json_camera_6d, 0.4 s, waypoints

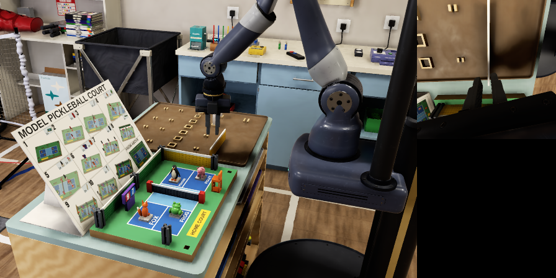R 14 -28 1312, -1 90 44, 100 3 -5, 18. Base. Camera 656, 1 -90 -44
{"arm": {"position": [0.014, -0.028, 1.312], "rotation": [0.056, -0.439, 0.897, 0.998, 0.034, -0.045], "gripper": 0.018}, "base": [0.000, 0.000, 0.000]}

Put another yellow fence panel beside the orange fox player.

{"arm": {"position": [0.025, -0.015, 1.342], "rotation": [0.331, -0.418, 0.846, 0.943, 0.157, -0.292], "gripper": 0.018}, "base": [0.000, 0.000, 0.000]}
